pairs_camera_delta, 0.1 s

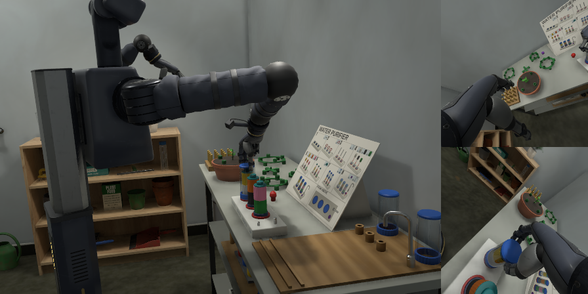R 97 66 1382, 5 98 20, -27 -18 95, 49, tips 14 14 124, 24 79 125, 6 77 125, -10 41 57, -22 41 52. L -207 -242 1627, 5 98 20, -93 12 -34, 96, tips 15 12 123, 21 -106 124, 4 -106 125, -13 -107 122, -28 -104 102. Base. Camera 502, -5 -98 -20

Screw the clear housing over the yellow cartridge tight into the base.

R: position x=-1 y=+1 z=+0 rotation rx=+0.7 ry=+13.2 rz=+2.7 grip=-15 thumb thumb_x=+4 thumb_y=+18 thumb_z=-3 index index_x=-1 index_y=-9 index_z=-1 middle middle_x=+0 middle_y=-8 middle_z=-2 ring ring_x=+0 ring_y=+1 ring_z=-1 little little_x=+0 little_y=+1 little_z=-1 | L: position x=-1 y=+1 z=+1 | base forward=+0 left=+0 turn_left=+0.0
